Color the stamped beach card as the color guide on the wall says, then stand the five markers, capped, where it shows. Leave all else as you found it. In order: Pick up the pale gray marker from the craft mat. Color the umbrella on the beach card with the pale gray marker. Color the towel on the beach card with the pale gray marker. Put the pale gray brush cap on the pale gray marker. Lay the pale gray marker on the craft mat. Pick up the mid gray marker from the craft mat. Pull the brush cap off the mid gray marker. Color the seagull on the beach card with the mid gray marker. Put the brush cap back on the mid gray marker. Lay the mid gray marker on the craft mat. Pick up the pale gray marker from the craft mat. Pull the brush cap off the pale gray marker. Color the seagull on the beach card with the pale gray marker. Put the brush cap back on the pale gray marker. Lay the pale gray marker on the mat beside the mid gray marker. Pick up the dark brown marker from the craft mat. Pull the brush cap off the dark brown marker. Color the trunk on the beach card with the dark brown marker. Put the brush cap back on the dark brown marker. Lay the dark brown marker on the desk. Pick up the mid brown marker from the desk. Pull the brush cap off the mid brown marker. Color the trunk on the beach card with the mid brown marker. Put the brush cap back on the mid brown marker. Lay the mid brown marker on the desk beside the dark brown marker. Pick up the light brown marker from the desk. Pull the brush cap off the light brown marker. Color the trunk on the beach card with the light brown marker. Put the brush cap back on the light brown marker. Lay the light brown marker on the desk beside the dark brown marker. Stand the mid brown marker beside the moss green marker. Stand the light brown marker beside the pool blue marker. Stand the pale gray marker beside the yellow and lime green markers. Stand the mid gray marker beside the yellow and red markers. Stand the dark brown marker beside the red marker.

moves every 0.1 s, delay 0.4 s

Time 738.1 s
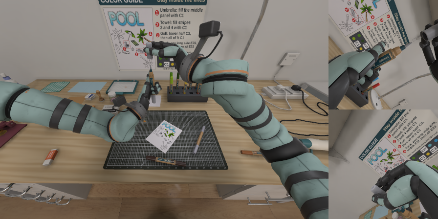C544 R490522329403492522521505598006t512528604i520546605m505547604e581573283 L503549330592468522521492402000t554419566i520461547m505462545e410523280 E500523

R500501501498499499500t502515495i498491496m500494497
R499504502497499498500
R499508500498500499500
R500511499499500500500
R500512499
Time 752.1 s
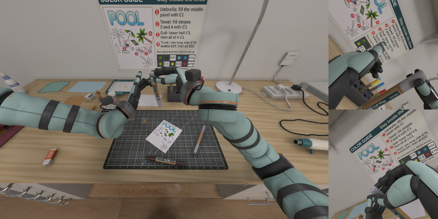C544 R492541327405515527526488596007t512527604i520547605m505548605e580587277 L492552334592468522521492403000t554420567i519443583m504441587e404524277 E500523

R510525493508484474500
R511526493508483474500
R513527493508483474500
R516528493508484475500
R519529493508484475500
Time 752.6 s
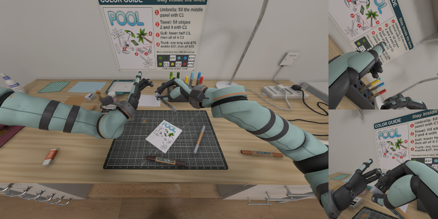C544 R496555324415551509492470595007t513527604i520547605m505548605e599572275 L492552334592468522521492403000t554420567i519443583m504441587e404524277 E500523

R522531493508483474500
R525533494508482474500
R530534494507483476500
R533533495506484479500
R529528496505487483500
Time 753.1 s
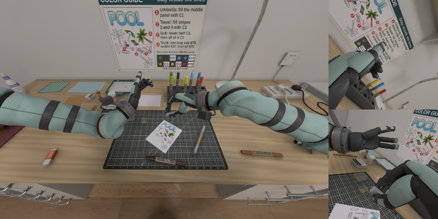C544 R505573320447585497449471581007t513527604i520547605m505548605e606558273 L492552334592468522521492403000t554420567i519443583m504441587e404524277 E500523

R523522497504491488500
R515517498502494492500
R508515498501497495500
R503513498
R500512499
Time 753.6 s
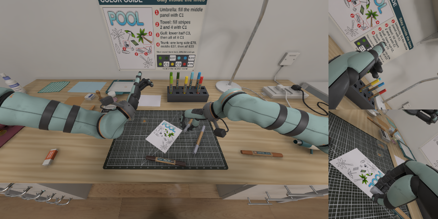C544 R524593318489599500418491557007t513527604i520547605m505548605e611556269 L492552334592468522521492403000t554420567i519443583m504441587e404524277 E500523

R499511499
R500509499500500500500t501512496i499494498m500495498
R500504499t500504499i500498499m500498499
Rt500499500i500501500m500501500
Rt500499500i500501500m500501500
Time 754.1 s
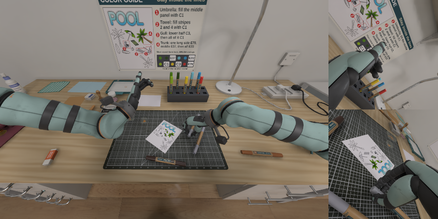C544 R527602317495600501415495553007t513527604i520547605m505548605e612559267 L492552334592468522521492403000t554420567i519443583m504441587e404524277 E500523

Rt500498500i500502500m500502500
Rt500498500i500502500m500503500
Rt500495500i500507500m500507500
Rt500492500i500511500m500510500
Rt500494500
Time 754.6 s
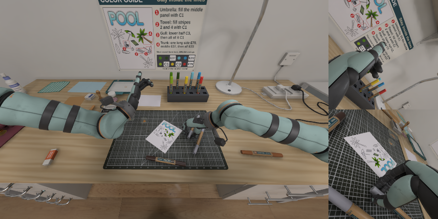C544 R527604317495600501415495553011t512525605i520548606m506549605e612561267 L492552334592468522521492403000t554420567i519443583m504441587e404524277 E500523

hold
hold
hold
hold
hold
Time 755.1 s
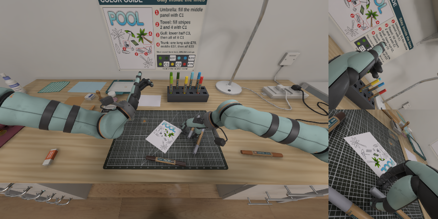C544 R527604317495600501415495553027t512519605i520558606m506558605e612561267 L492552334592468522521492403000t554420567i519443583m504441587e404524277 E500523

R500494499
R500488499
R500478499
R499468499
R499459500
R499453500
R499457499
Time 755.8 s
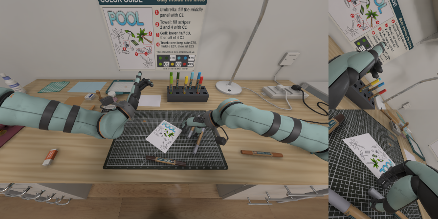C544 R527602317495600501415495553030t512518605i520560606m506560605e612559267 L492552334592468522521492403000t554420567i519443583m504441587e404524277 E500523

R500464499
R500475499
R500485498
R500492498
hold
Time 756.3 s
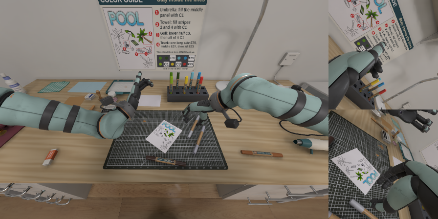C544 R527581318495600501415495553030t512518605i520560606m506560605e612548269 L492552334592468522521492403000t554420567i519443583m504441587e404524277 E500523

hold
R500499499
hold
hold
B496497500
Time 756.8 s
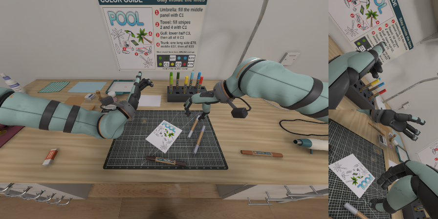C544 R527574317495600501415495553030t512518605i520560606m506560605e612544269 L492552334592468522521492403000t554420567i519443583m504441587e404524277 E500523

B487490499
B476482499
B470477499
B473479498
B483487498
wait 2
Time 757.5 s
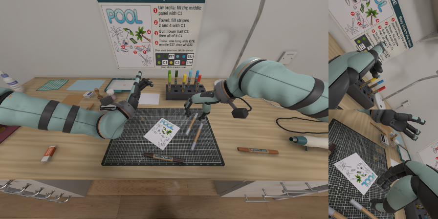C544 R528574316495600500415496553030t512518605i520560606m506560605e613544266 L493552333592468522521492403000t554420567i519443583m504441587e405523275 E500523

hold
hold
hold
hold
hold
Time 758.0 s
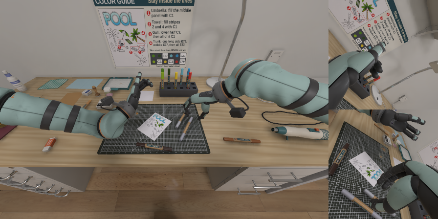C544 R527574318495600500415495553030t512518605i520560606m506560605e611545269 L492553335592468523521492403000t554420567i519443583m504441587e404524278 E500523

hold
hold
hold
R497498498500502500500i500501500m500501500 L501497497502501499500
R493499498500505500500 L501496496504502498500
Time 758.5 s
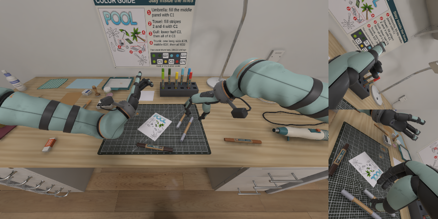C544 R527574317495600501415495553030t512518605i520560606m506560605e611545269 L492552334592468522521492403000t554420567i519443583m504441587e404524278 E500523

R486501497500509500500 L501494496507505496500
R480501496499512500500 L502492495511507495500
R473502495499517499500 L501493497512507494500
R467503494499521499500 L500494499511507494500
R464505493498523499500 L499496500508506496500
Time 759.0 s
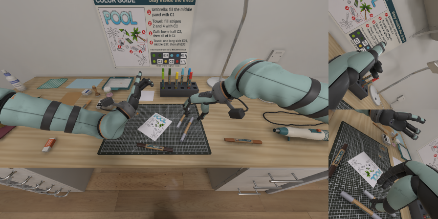C544 R526574317495600501417495556030t512518605i520561606m506561605e611544269 L493552334592466520519495402000t554420567i519443583m504441587e404525278 E500523

R463506493498524499500 L499497500505504498500
R463506492499524499500 L499498499503502499500
R463507491499524499500
R464509491499525500500
R464511491500525500500
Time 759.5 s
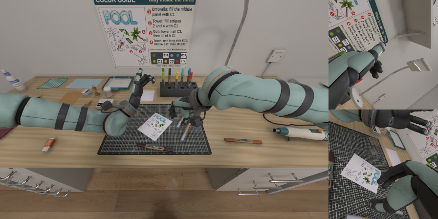C544 R511576315497600499441499581031t512518605i520561606m506561605e598540279 L493548332589455501507512401000t554420567i519443583m504441587e405531280 E500523

R466514490501524499500
R469516489501522499500
R475517489501519499500
R481516491501515499500
R488511493501509500500
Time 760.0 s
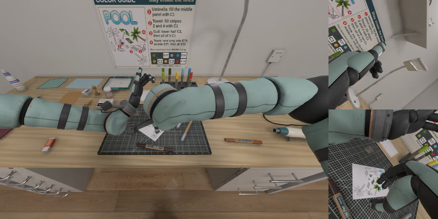C544 R492581311498600498479501598031t512518605i520561606m506561605e570532289 L493548332589454498505515401000t554420567i519443583m504441587e405532280 E500523

R494506495500505501500
R498502497
hold
hold
hold
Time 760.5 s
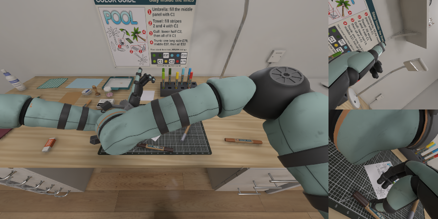C544 R478591306501600500515500599031t512518605i520561606m506561605e546529288 L493548332589454498506515401000t554420567i519443583m504441587e406532280 E500523

hold
R502499499
hold
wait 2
R501502499
R500507499
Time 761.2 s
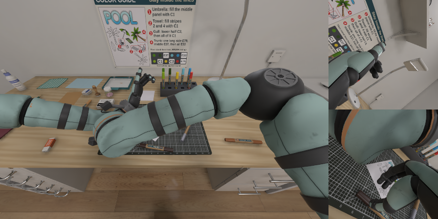C544 R477593306500600500517500598031t512518605i520561606m506561605e545529288 L493548332589454498506515401000t554420567i519443583m504441587e405532280 E500523

R500514499
R499519499
R499518499501499500500
R500515499
R501510499 L501498499
R501507499
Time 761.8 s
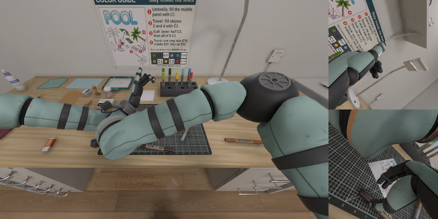C544 R477597306500600500517500598031t512518605i520561606m506561605e544532288 L493548332589454498506515401000t554420567i519443583m504441587e405532280 E500523

R501504499
Rt501500500
hold
Rt501499500
hold
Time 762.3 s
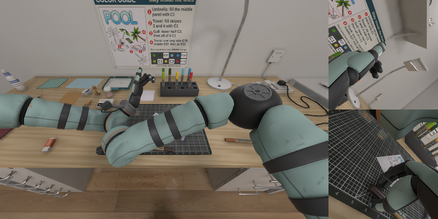C544 R476605306500600501516499599031t512517605i520561606m506561605e543537289 L493548332589454498506515401000t554420567i519443583m504441587e405532280 E500523

R501500499
Rt501502500i500497500m500497500
Rt501505500i500494500m500495500
hold
Ri500493500m500495500
Rt500504500i500493499m500495500
R500500498499500500500t500504500i500492499m500495500
Rt500504500i499492499m500495500
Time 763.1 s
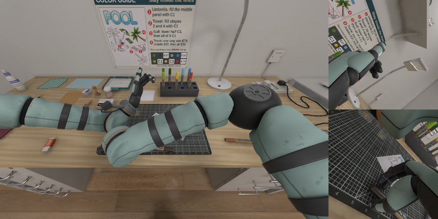C544 R476605306500600501516499599029t512518604i520560606m506559605e543537289 L493548333589454498506515401000t554420567i519443583m504441587e405532280 E500523

Rt500504500i499494500m500495500
Rt500504500i500495500m500495500
Rt501500500i500495500m499500500
hold
Rt501507498i499497499m500496498
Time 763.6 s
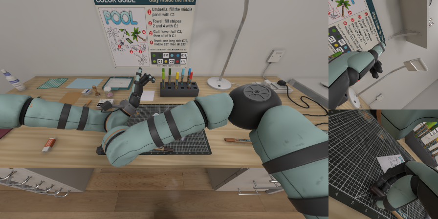C544 R476605306500600500517500599015t512524604i520552605m506551605e543537289 L493548332589454498506515401000t554420567i519443583m504441587e405532280 E500523

R501500498t501514496i499495497m500493497
Rt502518495i498494497m500492497
Ri498493497
Rt501515495
hold
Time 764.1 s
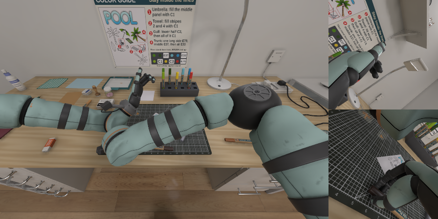C544 R476605306500600500517500599013t513524605i520548606m505550605e543537289 L493548332589454498506515401000t554420567i519443583m504441587e405532280 E500523

hold
R501495499
R501489499
R502478499
R505468500501500502500e511487500
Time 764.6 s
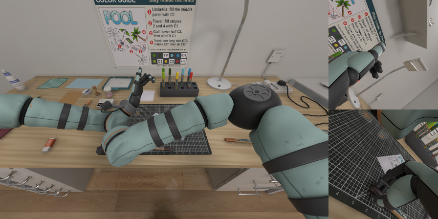C544 R476605306500600500517500599010t513526604i520548605m506549605e543537289 L493548332589454498506515401000t554420567i519443583m504441587e405532280 E500523

R515462507504501506500
R527460514507503511500
R533457518509504515500
R535456520510504519500
R533456520511504522500m499492496
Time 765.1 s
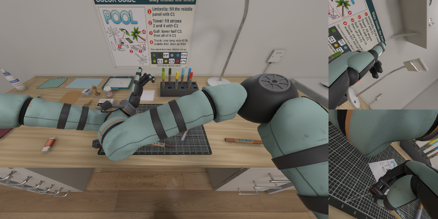C544 R477596306499600501517499599010t512526604i520548605m506549605e546532289 L493548332589454498506515401000t554420567i519443583m504441587e405532280 E500523

R529456519512504525500
R523458517512505526500
R517462514512505527500
R510465512511505528500 L500498499500499500500
R504468510510505528500e517525497 L500498499499498500500
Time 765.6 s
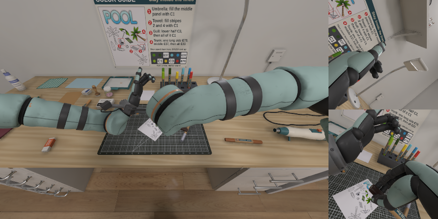C544 R493573317468593519525489596010t512526604i520548605m506549605e575526286 L493548332589454498506515401000t554420567i519443583m504441587e405532280 E500523

R497471507510505529500e506543504 L500498499499496500500
R492473505510505529500e492569510 L499498499499494500500
R490476504509505528500e475585511 L499497499499492501500
R490480504508506527500e464582506 L500497498498492501500
R490484502507506523500e462564501 L500497499498492500500
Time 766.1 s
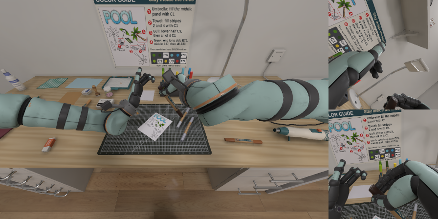C544 R499549326428555542542487590010t512526604i520548605m505549605e594533281 L493548332589455501508514401000t554420567i519443583m504441587e405532280 E500523

R490487500505505519500e465546497 L499497498499493500500
R492491500503503513500e474531496 L499498498500496501500
R495495499502502508500e485518497 L500497499500498500500
R498498499e493509498 L501498499500499500500
hold
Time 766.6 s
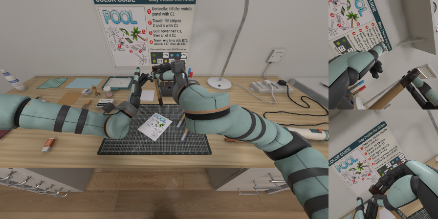C544 R495537328417514554554496584010t512526604i520548605m505549605e581569284 L493547333589456514521511403000t554420567i519443583m504441587e405531280 E500523

hold
hold
hold
hold
R499498499
R498498498
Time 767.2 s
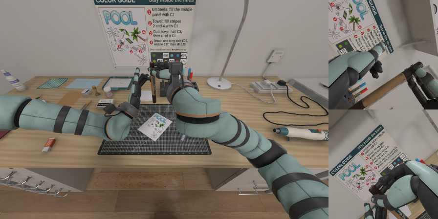C544 R493535329418501557557500582010t512526604i520548605m505549605e573579283 L493548333588456518525511404000t554420567i519443583m504441587e405531280 E500523

hold
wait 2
L503499497
L506499496
L512499494
L516499492
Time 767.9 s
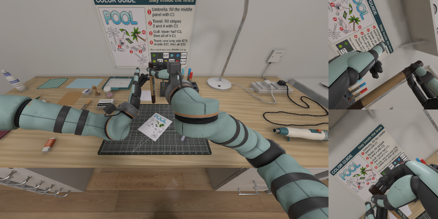C544 R492535329418501557557500582010t512526604i520548605m505549605e573579283 L493548333588456518525511404000t554420567i519443583m504441587e405531280 E500523

L516499492
L514499493
L510499495e510501505
L507499496
L504499498
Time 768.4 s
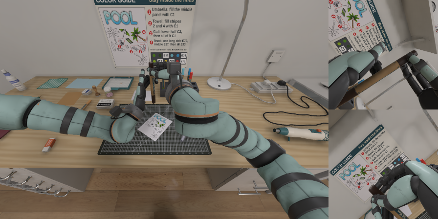C544 R492535329418501557557500582010t512526604i520548605m505549605e573579283 L498548330588456518525511404000t554420567i519443583m504441587e408532282 E500523

hold
hold
Li499505496m500505495
Li499508492m500509491
Li500507492m500508491
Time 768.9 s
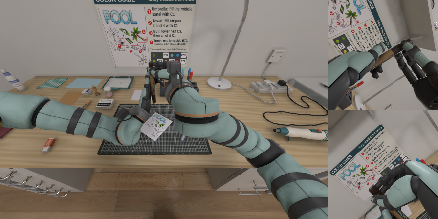C544 R492534329418501557557500582010t512526604i520548605m505549605e572579283 L502548329588456518525511404000t554420567i519443583m504441587e411533283 E500523

Li500506492m500507491
Li500505491m500506491
Li500505491m500506490
Rt500514496i500494498m499491496 Li500505491m500506490
Lm500505490
Li501500500m500501497
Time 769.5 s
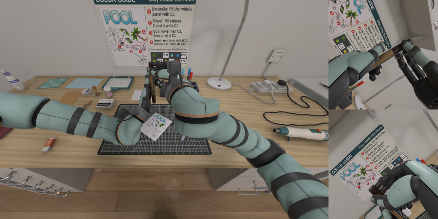C544 R492535329418501557557500582010t512526604i520548605m505549605e572579283 L502548329588456518525511404000t554420567i519451573m504451575e411533284 E500523

Li500500499m500500499
Lt498499500i500501498m500500498
Lt497498500i500501496m500500496
Lt495498499i500501495m500500495
Li500501495m500500495
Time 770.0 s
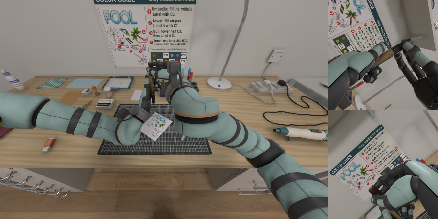C544 R492535329418501557557501582010t512525604i521548605m504548605e572579283 L502548329588456518525511404000t554420567i519457564m504458563e411533284 E500523

hold
Lt497499500i500500496m500500496
Rt501516495m500493496 Li500500497
Lt499499500i500500496m500500497
Lt502501501i500500496m500499496
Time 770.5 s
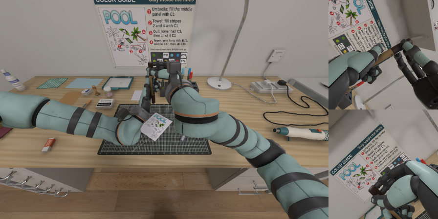C544 R492535329418501557557501582010t512525605i521548605m504548605e572579283 L502548329588456518525511404000t549417566i519459560m504458558e411533284 E500523

Lt504502501i500500495m500499496
Lt506503501i500499495m500499495
Li500499495m500499495
R501498499 Li501499494m500498494
Li501499495m500499496
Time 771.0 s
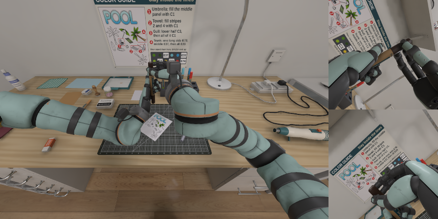C544 R492535329418501557557501582010t512525605i521548605m505548605e572579283 L502548329588457518525511404000t549417566i519460557m504458555e411533284 E500523

Lm500498495
Li500498494m500498494
hold
Rt501513496i499497499m500496498 Lm500497494
Rt500505499i500499500m500499500 Li500498495m500497494
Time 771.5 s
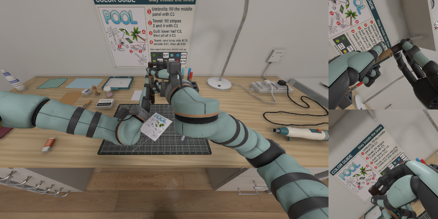C544 R492535329418501557557501582010t512525605i521547605m505547604e572579283 L502548329588457518525511404000t553419566i519461553m504460552e411533284 E500523

Rt500500499i500501500m500501500
Rt500499500i500502500m500502500
Ri500503500m500503500 L500498498
Rt501500500i500504500m500503500
Rt501497499i500508500m500507500 Li500497497
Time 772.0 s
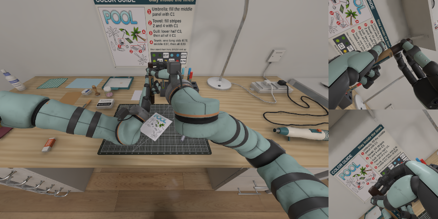C544 R492535329418501557557501582010t512524605i520547605m505547604e573579283 L502548329588457518525511404000t554419566i519462550m504462548e411532283 E500523

Rt501493499i500511500m500511501
Rt502494499
Rt501497500m501507502 Lm500496496
Rt500501500 Li500498497m500497496
Rt500503500m500502500
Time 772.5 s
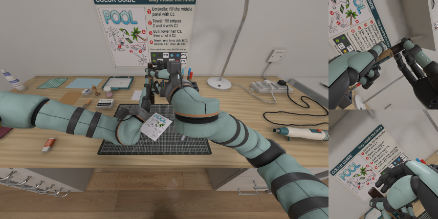C544 R492534329418501557557500582019t512519605i520552605m505551604e573579283 L502548329588457518525511404000t554419566i519462549m504463547e411533283 E500523

hold
R500499499500498500500
R500499499500495500500e508504496 L500498498500502500500
R501498500500490500500e512506494 L501498498500504500500
R501498501500485500500e518506493 L501498498500505500500
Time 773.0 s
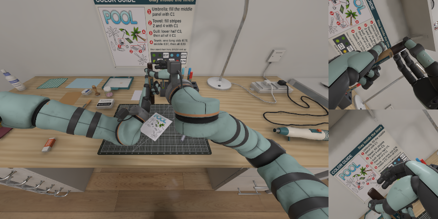C544 R492535329418501557557500582033t513516604i521561605m505561606e573579283 L502548329588456518525511404000t554419566i519463549m504463547e411533284 E500523

R502499502500479500500e522506491 L501498498500507499500
R501499502500475500500e525503491 L501498497501509499500
R501498502501473500500 L501498497501509500500
R501498502501472500500 L500498497500509500500
R501498502500473501500 L500498497500508500500
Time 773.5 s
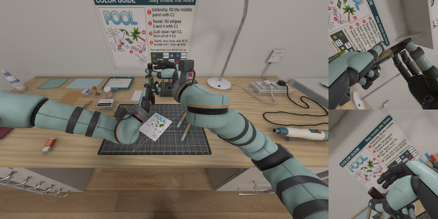C544 R492535330408501540540501592031t513517604i521561605m505562605e577580281 L502548328589456512519511402000t554419566i519463549m504463546e411532283 E500523

R500498501500475500500 L500498497501506500500
R501498503500479500500 L500498498501504499500
R503497505500483501500 L500498498500502499500
R501497502500488501500 L500498499500501500500
R499498498500491500500
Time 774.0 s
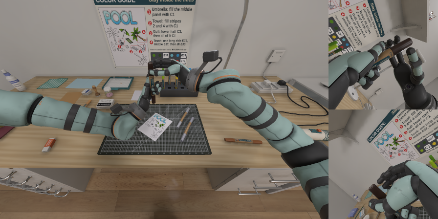C544 R491535329401501490490500599031t513517604i521561605m505562605e593571279 L503548327589455497503511401000t554419566i519463549m504463546e410531282 E500523

hold
L500498498
hold
hold
R498498497
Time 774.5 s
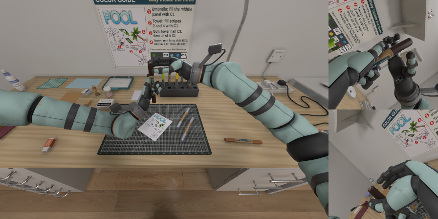C544 R492535330406500466466500594031t513517604i521561605m505562605e593565280 L503547326589455494500512401000t554419566i519463549m504463546e410531282 E500523

R497497496t500502500i499498500m501498500
Rt500504500i499496500m501496500
Rm500496500
Rt500504500i500497500m500496500
Rt500503500i500497500m500496500
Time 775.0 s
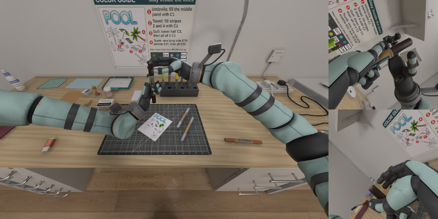C544 R491535330406500466466501594031t513517604i520561605m505562605e593565280 L503547326589455494500512401000t554419566i519463549m504463546e410531282 E500523

Rt500503500i500497500m500496500
Rt500503500i500497500m500496500
Rt500503500i500497500m500495500
Rt499503500i500497500
Rt499503500i500497500m500495500
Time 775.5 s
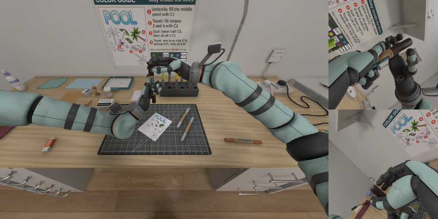C544 R491534329406500466466501594021t513522604i520556605m506556605e593565280 L503547326589455494500512401000t554419566i519463549m504463546e410531282 E500523

Rt500503500i500496500m500495500
Rt500504500m500495500
Rt500499500i500496500m500501500
Ri500496500
Ri500497500 Lm500498497
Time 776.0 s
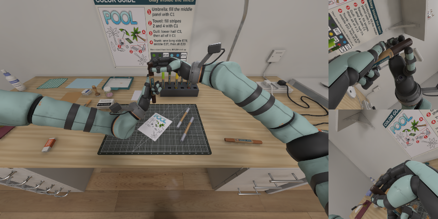C544 R491534329406500466466500594012t513526604i520551605m506550605e593565280 L503547326589455494500512401000t554419566i519463549m504463546e410531282 E500523

Rt501513496i499496498m499492497 Lm500497497
Rt503524492i498491496m499487495
Rt504531486i497487493m499484492
Li500497497m500495497
R500496498i498486494 Lm500496497
